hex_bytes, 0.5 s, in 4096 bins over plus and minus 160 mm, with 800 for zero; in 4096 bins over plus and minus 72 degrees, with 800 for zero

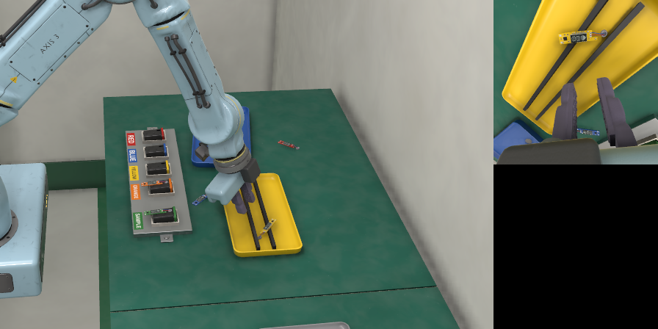R 39 893 1292, 33 94 9, -50 26 -83, 21. Camera 960, 2 53 84, 100 -4 0

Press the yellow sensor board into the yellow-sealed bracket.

9587F993581F85C89CB57
